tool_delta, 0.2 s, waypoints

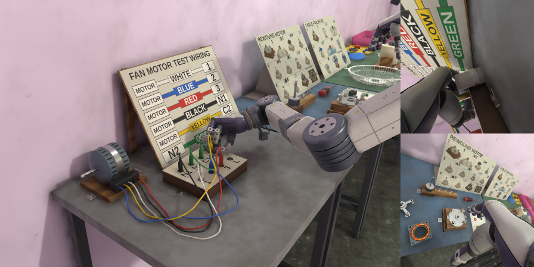R 595 253 1134, 0 100 0, -30 0 95, 96, tips 15 -12 123, 21 106 124, 4 106 125, -13 107 122, -28 104 102. L 23 485 887, -51 45 -74, 83 3 -55, 9, tips 16 -30 106, 18 -63 108, 6 -45 64, -10 -43 57, -22 -41 52. Camera 1326, 0 43 90, 100 0 0

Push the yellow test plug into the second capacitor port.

R500499500500500500500 L500500500500501500505t501503501i499495499m500502507r500501504l501502506
